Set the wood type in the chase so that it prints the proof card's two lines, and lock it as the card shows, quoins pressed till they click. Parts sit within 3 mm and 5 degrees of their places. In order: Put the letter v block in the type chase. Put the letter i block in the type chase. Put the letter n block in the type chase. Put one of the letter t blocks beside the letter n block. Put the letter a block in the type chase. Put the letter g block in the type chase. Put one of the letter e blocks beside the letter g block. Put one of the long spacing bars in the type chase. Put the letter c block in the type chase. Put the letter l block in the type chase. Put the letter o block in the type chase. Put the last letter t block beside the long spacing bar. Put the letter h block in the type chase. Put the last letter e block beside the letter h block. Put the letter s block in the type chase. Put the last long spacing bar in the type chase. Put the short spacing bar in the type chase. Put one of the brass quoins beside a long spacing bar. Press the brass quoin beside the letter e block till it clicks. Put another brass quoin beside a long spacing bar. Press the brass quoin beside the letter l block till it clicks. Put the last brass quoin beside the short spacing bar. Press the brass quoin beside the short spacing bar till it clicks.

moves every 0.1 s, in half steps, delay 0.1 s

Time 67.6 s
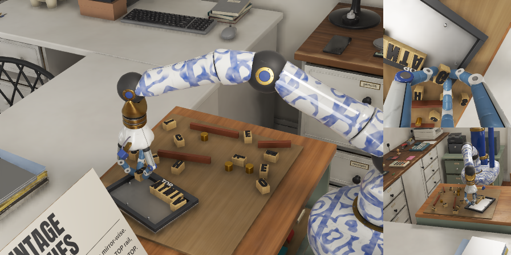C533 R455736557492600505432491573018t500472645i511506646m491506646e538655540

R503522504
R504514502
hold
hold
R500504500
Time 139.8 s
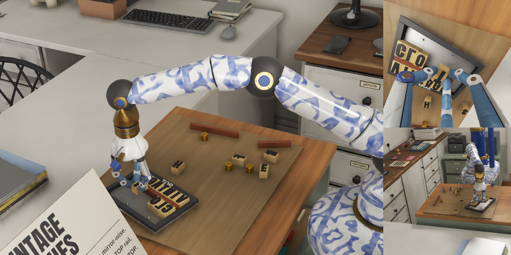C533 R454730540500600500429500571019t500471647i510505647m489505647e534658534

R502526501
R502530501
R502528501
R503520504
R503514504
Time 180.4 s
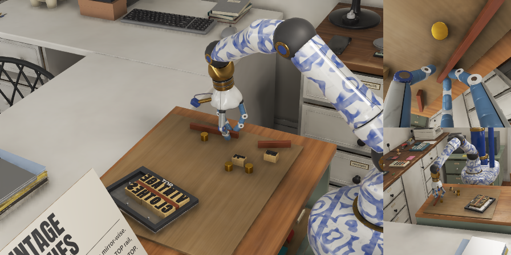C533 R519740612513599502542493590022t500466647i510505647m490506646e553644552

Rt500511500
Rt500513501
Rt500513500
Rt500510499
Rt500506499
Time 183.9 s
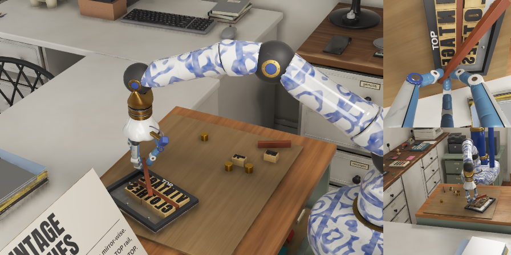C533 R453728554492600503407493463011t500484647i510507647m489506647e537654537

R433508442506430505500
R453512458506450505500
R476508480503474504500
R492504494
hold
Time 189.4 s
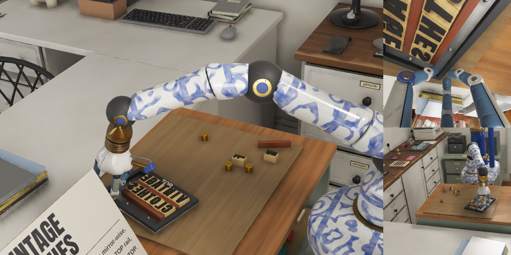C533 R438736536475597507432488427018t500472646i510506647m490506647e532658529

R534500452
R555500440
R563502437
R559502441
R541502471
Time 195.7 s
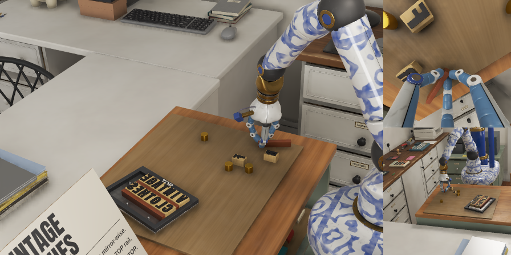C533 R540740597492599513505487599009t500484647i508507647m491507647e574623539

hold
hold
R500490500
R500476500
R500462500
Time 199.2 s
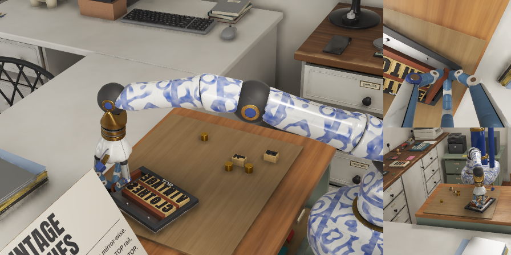C533 R440735543488599500429491569008t500484646i507506646m491506646e527670528

R501518498
R501512498
R501508498
hold
R503504499500498500500
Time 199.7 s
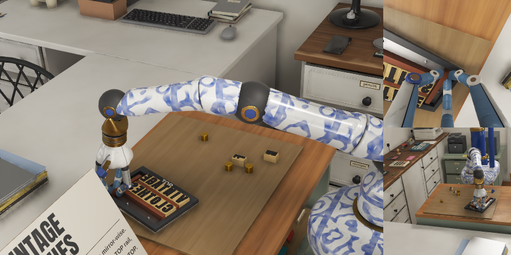C533 R440738543488599500429491569008t500484646i507506646m491506646e527670528

hold
hold
hold
Rt500490500i502498500m500499501
Rt500490498i503497501m501498502
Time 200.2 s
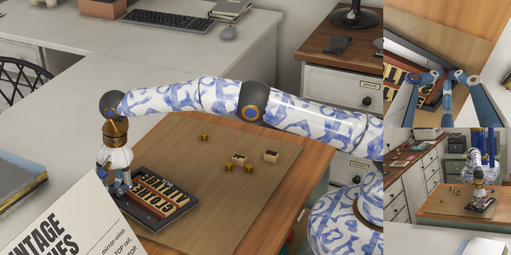C533 R441738543488599500428491569009t500482646i508505646m491505646e527669528

Rt500491497i503497501m501498502
R501502498t500491499i503498501
Rt500496501i502500501m501498499
Rt500500502i502501501m500498498
Ri502503501m498499498
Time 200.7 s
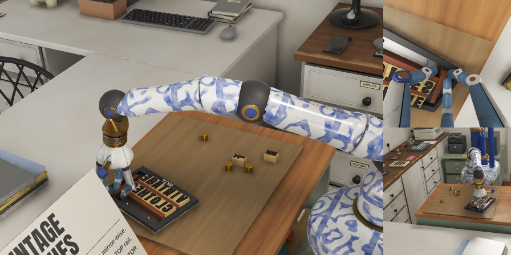C533 R440738543488599500428491569016t500471645i509504647m492505647e527669528

Rt500502501i502504501m496500499
Ri502505501m496499498
hold
Rm500497499
Ri503500501m503496500
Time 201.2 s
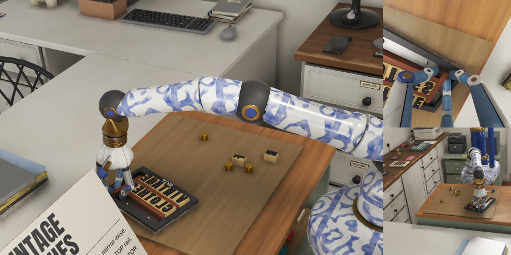C533 R441738543488599500428491569018t500472646i508507647m488506646e527669527

Ri503498502m507495500
Ri503495502
Ri503494501m507496499
R501502498499500502500i503494500
R499494497502500514500m502497499
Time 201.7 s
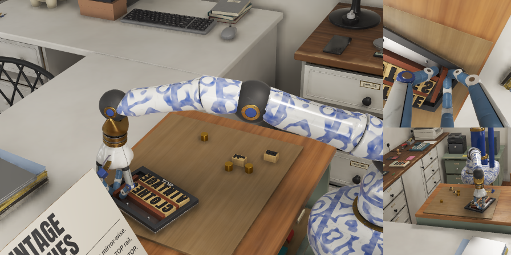C533 R440738543487599500428491569013t500472646i509502647m494504647e528668528

R495488496505502527500i502500499m499498498
R484490488504502520500i501504499m494502499
R468496487501500507500i499505500m493504500
R467504500i499503501m497503501
R482502516t500499501i499501501m500501501
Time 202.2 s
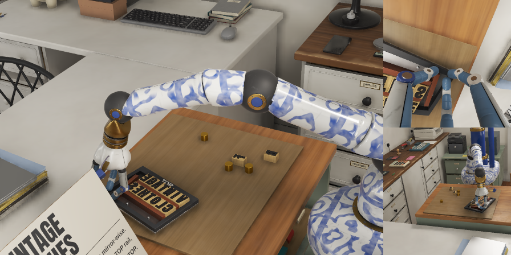C533 R434736541475597502430481569017t500473646i510505647m490505646e529664526

R503502526
R519502529
R523502522m501500500
R516502514
R507502508
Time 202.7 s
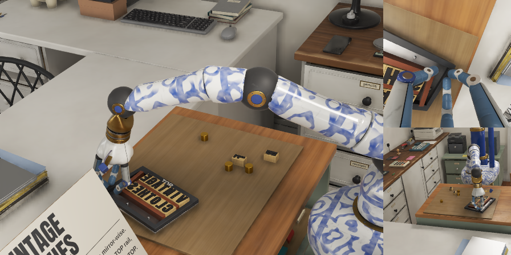C533 R438736547475597502430480569017t500472647i509505647m491505647e531661529

hold
R499500497t500501499
R495498496
Rt500501499
hold
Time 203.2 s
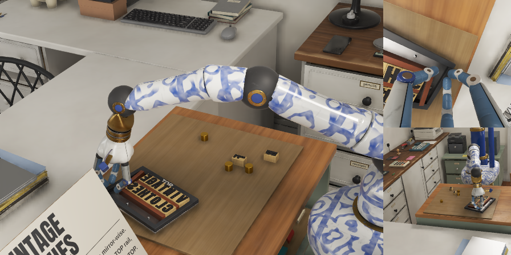C533 R437735547475597502430480569016t500473646i509505647m491505647e531661529

Rt500499501
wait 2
R490500506
R484500515
R494502526
R512502536
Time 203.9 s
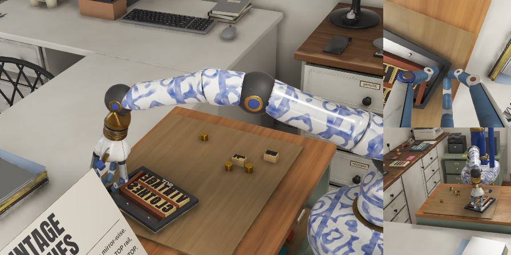C533 R435735550475597502430480569017t500472647i509505647m491505647e529665530

R531502548
R541502553
R537502539
R523504522
R514504507
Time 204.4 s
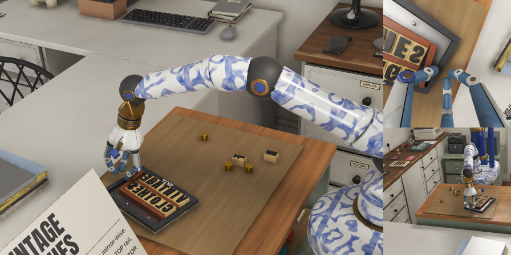C533 R443735561475597502430480569017t500472647i509505647m491505647e534658536

R509502495
R508502493
R506502492
R505502494
R505502494
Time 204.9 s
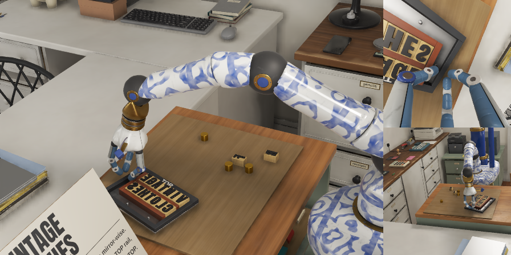C533 R445735560475597503430480569016t500472647i509505647m491505647e536655535

R507502494
R507502494t500499500
Rt500497500
Rt500494500
R496502503t500492501
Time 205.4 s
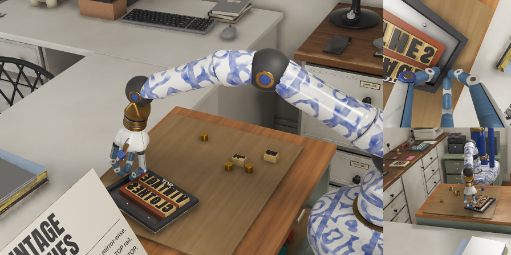C533 R446735559475597503430480569015t500474645i509505647m491505647e537654534

R496500505t500491502
Rt500492503
R499502502t500494503
R500502500t500497503
Rt500500502
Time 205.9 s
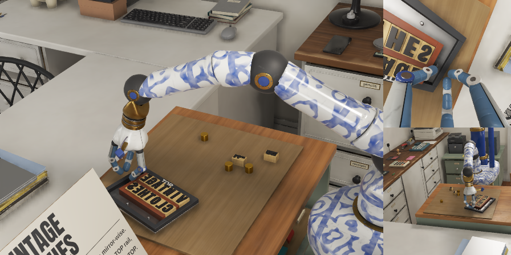C533 R445735560475597502430480569018t500470647i509505647m491505647e536655535

R501502498t500509499i510506499m490506500
R500490500t500508498i512507499m488507500
R503476504500502500500t500505498i510506500
R526482506496514498500t500500499
R553496505493528497500t500498500
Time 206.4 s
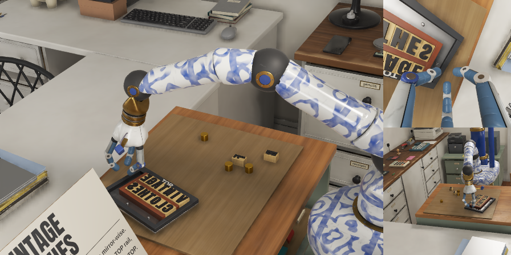C533 R448731560476597502434481572030t500477646i520511647m480512647e538652534

R586498510489544495500
R611500513486556493500
R621500515485562490500
R624500514485564489500
R624500514485564489500
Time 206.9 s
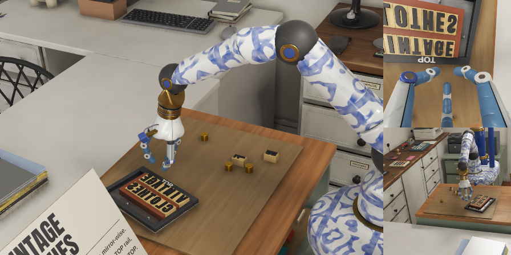C533 R481731564483599501484496599032t500476646i520512647m479512647e553634531

R621500515487564490500
R623502516490564489500
R619502514491562487500
R597506510492552489500
R567510508495538491500
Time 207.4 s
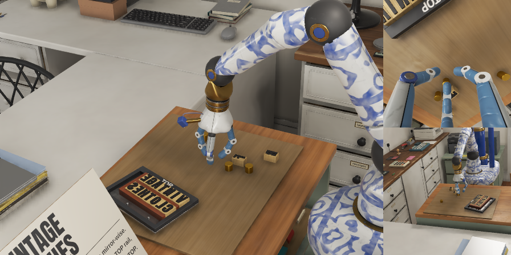C533 R509732568490599499534505594032t500476646i520512647m479512647e567624528

R535508506498520495500
hold
R502502501499500497500
hold
hold
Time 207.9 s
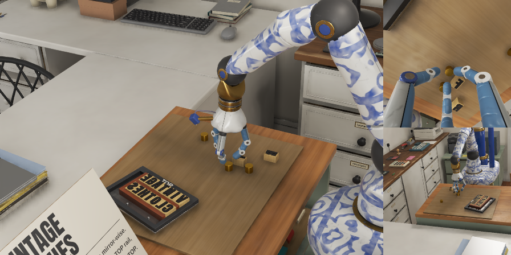C533 R513732568493600498543505590032t500476646i520512647m479512647e568623528

R501514498
R501528498
R501532498
R502530501
R502522501
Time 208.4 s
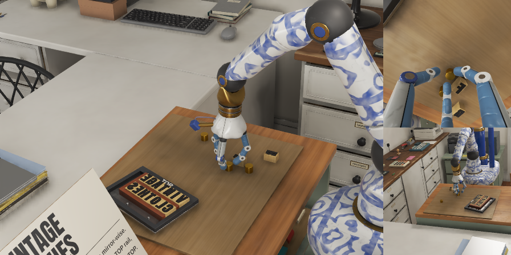C533 R514738568493600498543505590032t500476646i520512647m479512647e565625529

R500514500
hold
hold
hold
Rt500510502i494497500m506497500
hold
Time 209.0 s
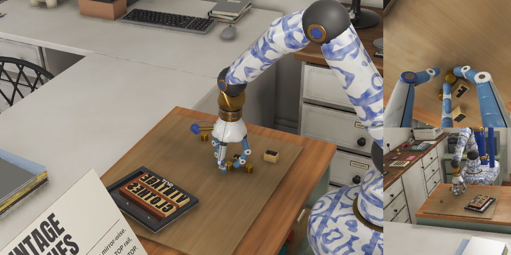C533 R514740568493600498543504590029t500478647i520511647m480512647e564625529

Rt500512500m505497500
Rm506496499
Ri495498499m508495498
Ri493497498m510495497
Rt500502499i491497497m511496496
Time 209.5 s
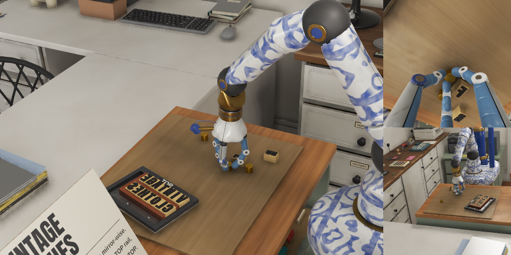C533 R514740568493600498543504590016t500489647i517509648m484508648e564625529

Rt500503498i490496495m512497494
Rt500504497i488497494m511499494
hold
hold
hold
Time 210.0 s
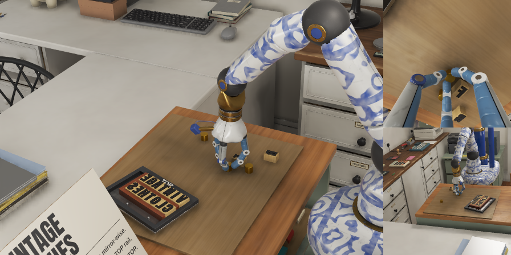C533 R514740568493600498543504590015t500490646i516509647m484509647e564625529

R500490500
R500478500
R500470500
R496466500
R478472490500504500500
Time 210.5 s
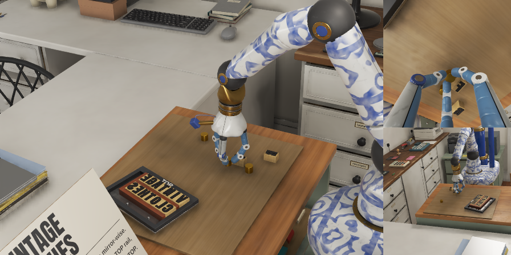C533 R513733568493600498542505590015t500490646i516509647m484509647e567623528

R456480477500508500500
R429490462501510498500
R410498453500512500500
R400504448500514500500
R399504448500516500500
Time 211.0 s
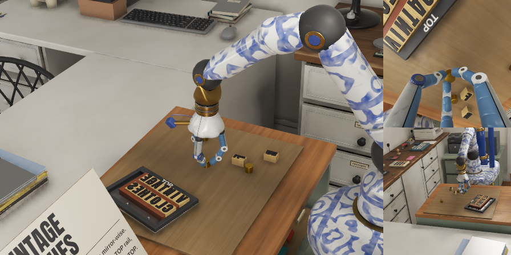C533 R491730556494600499553504585015t500490646i516509647m484509647e558628523

R398502445501516503500
R400502446501516503500
R401502447499516502500
R400504448499514502500
R399504448501514503500
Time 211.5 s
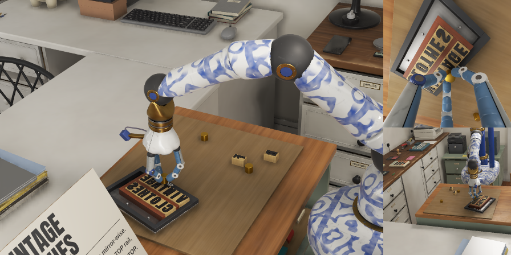C533 R466730542494600500564504577015t500490646i516509647m484509647e542642517

R402504449501514503500
R422508459501512503500
R445512472499508502500
R471508486499504502500
hold
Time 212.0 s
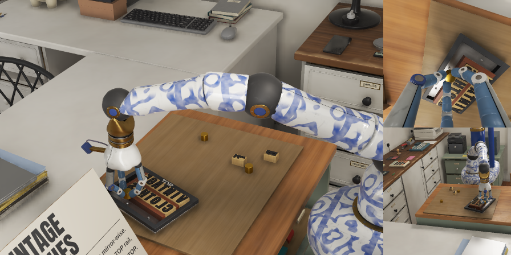C533 R447732532494600501571504570015t500490646i516509647m484509647e530660515

hold
hold
R499502502499500502500
hold
R502504501
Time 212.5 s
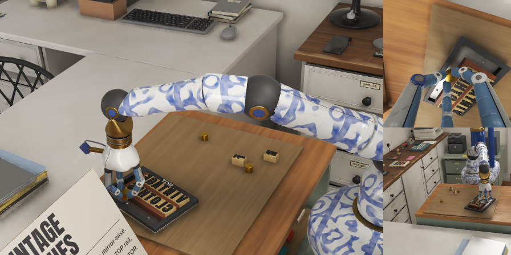C533 R447732532493600501571505570015t500490646i516509647m484509647e530659515

R504510502
R504512502501500498500
R505512503
R505510504
hold
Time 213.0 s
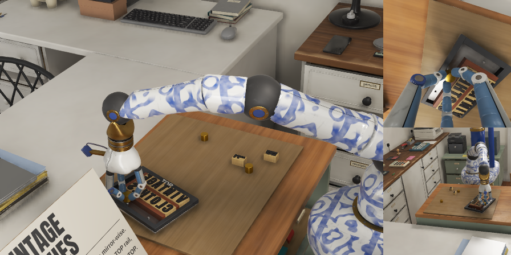C533 R448734533493600501571504570015t500490646i516509647m484509647e530659515

R500506500
R500510500
R500512500
R501514498
R499510497
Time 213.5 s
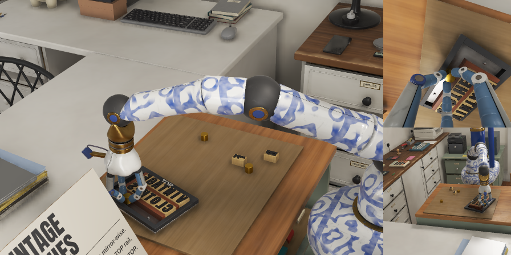C533 R448736533494600501571504570015t500490646i516509647m484509647e530660515

hold
R500504500
hold
hold
Rt500500501i499500500m501500500
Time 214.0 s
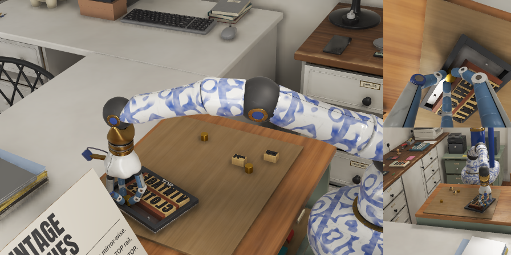C533 R448737533494600501571504570015t500490646i516509647m484509647e530661515

Rt500500499i499500500m501500500
Rt500499500i501500500m499500500
Rt500498499i501501499m499501499
Rt500497500i501501499m499501499
Rt500497500i502502500m498502500
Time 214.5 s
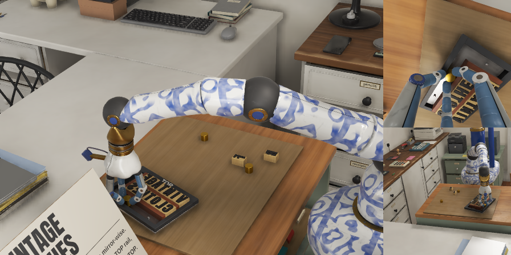C533 R448737533493600501571504570020t500488646i518510647m482510646e530661515

Rt500490501i505503500m494504500
Rt500490501i504503500m496503500
Ri501501500m499501500
R502500501
R500486500
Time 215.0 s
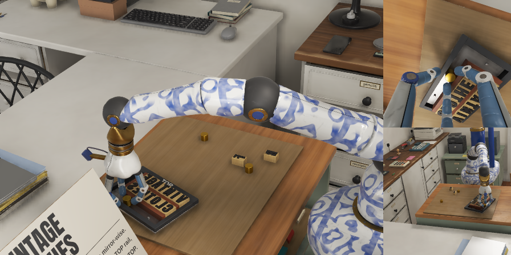C533 R448736533494600501571504570032t500477647i522512647m479512646e530660515

R497474501t500499500
R484482510
R473496520
R480510515
R494514504
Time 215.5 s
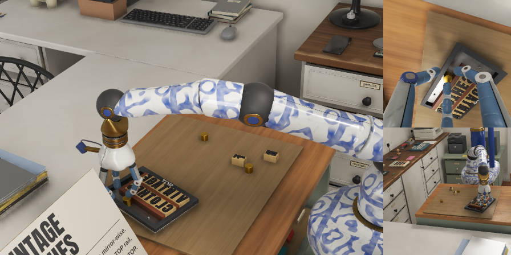C533 R444733535494600501571504570033t500476647i521512647m479512647e527667518

R500514500
R500518500
R500518500
R500522500
R497522501
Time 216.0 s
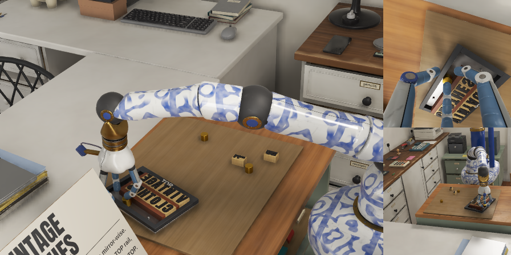C533 R444735535494600501571504570031t500476647i521512647m481511644e527667518

R497522501m497502504
Rm497502504
R495518502
R495502502m496503505
R496488503m495503505
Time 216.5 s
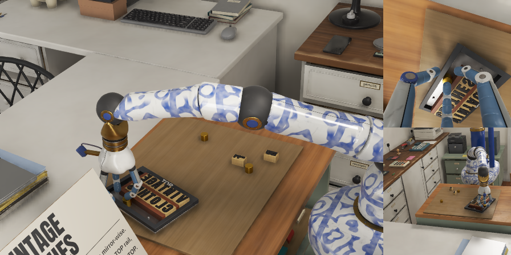C533 R444735535494600501571504570031t500476647i521512647m481511646e527668519

R497488501m496503504
R500492500m499501501
Rm502499498
hold
hold
R500490500
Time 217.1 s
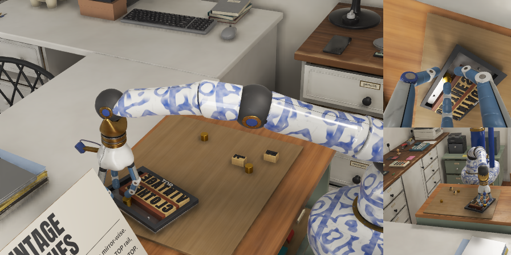C533 R444733535494600501571504570033t500476647i521512647m479512647e527667519

R504482502500502500500
R524486509500506500500
R548498516498512499500
R577502525498518499500
R598502535499522497500
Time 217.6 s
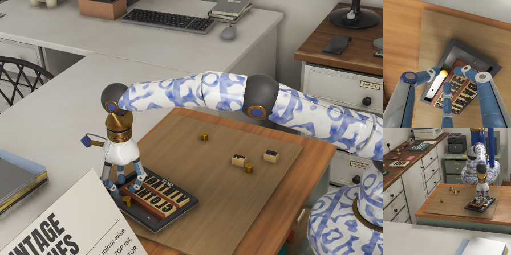C533 R451730538494600501576504565032t500476647i521512647m479512647e534653516

R607502540499526497500
R608504538498526495500
R606504537498526495500
R606504537500526496500
R610502539500526496500
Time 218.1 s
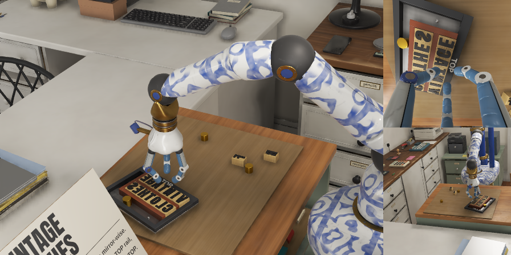C533 R483731550495600501590504543032t500476647i521512647m479512647e550634516

R607502540498526495500
R607502540498526495500
R607500540500526496500
R606500539500526496500
R602502537500524496500
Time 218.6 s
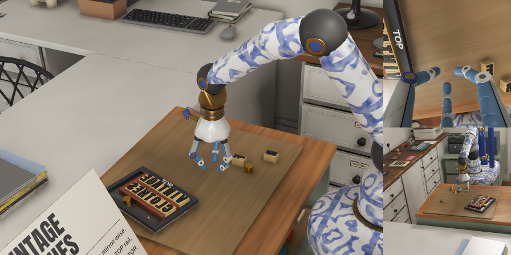C533 R510731560497600500597503522032t500476647i521512647m479512647e565623519

R585506531500520496500
R560508524500514496500
R531506515500508496500
hold
hold
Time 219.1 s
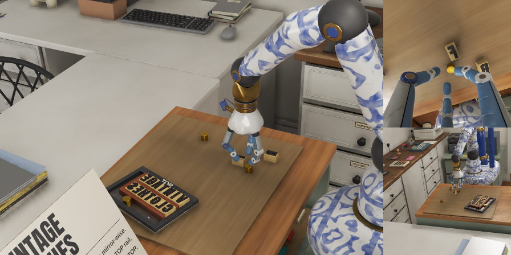C533 R526732566500600500600500508032t500476647i521512647m479512647e570621520

hold
R500516504
R499528506
R498532504
R501530503
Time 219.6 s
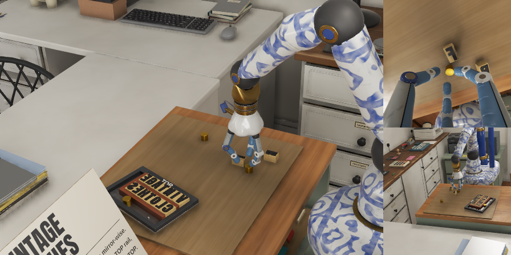C533 R526736567501600500600499508032t500476647i521512647m479512647e567622521

R502522501
R500514500
hold
hold
R500502500
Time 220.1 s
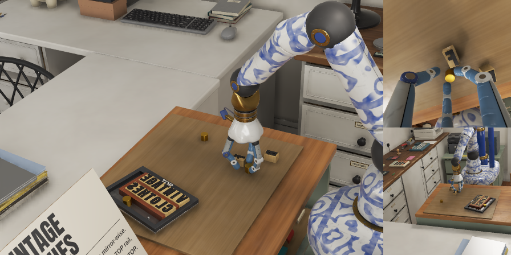C533 R526740567500600500600500508032t500476647i521512647m479512647e565623522

hold
Rt500511500i494496500m506496500
Rt500511501
Rt500512500i495497500
Ri496499499m505497498
Ri494498498m507497497
Ri492498498m509497496
